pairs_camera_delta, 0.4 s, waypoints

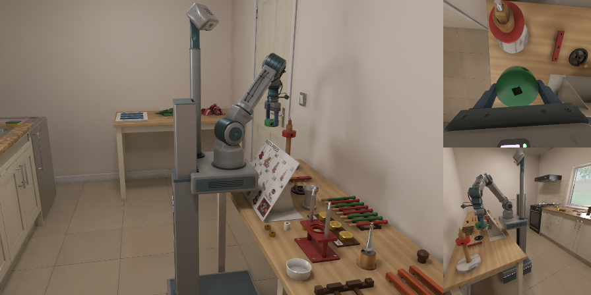R 294 -151 2114, -1 96 29, 37 28 -89, 83. Base. Camera 760, 1 -96 -29

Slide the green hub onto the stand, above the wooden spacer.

position x=+89 y=-68 z=+27 rotation rx=-0.3 ry=+22.3 rz=+6.9 grip=-10 | base forward=+0 left=+0 turn_left=+0.0
